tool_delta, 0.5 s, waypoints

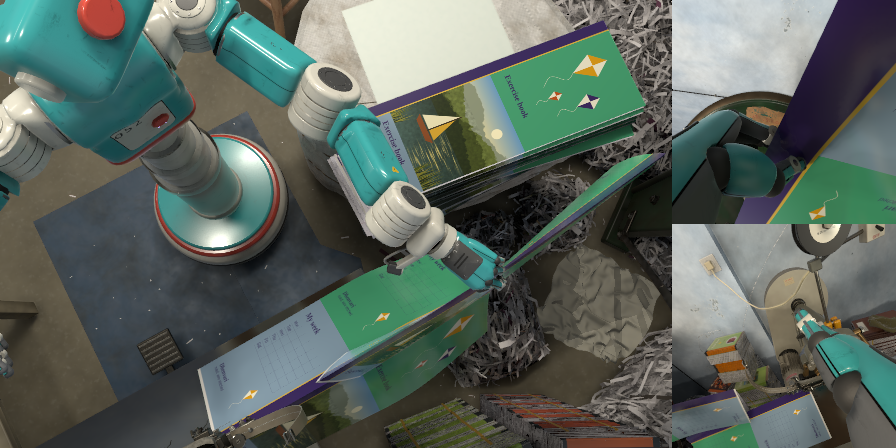R -300 574 14, 95 32 -1, -6 14 -99, 20, tips 37 69 49, 17 94 64, 3 102 67, -12 97 63, -27 82 56. L 205 749 51, 66 75 -3, -50 48 72, 0, tips 10 -26 81, 17 -35 83, 5 -36 85, -7 -28 37, -14 -27 34. Camera 1814, 0 99 16, 100 0 0

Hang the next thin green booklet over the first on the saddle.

R500500500500500500499t501500500i500500500r500500500l500500500 L580539574510501508500t507464468i491524485m496525480r500500500l500500500
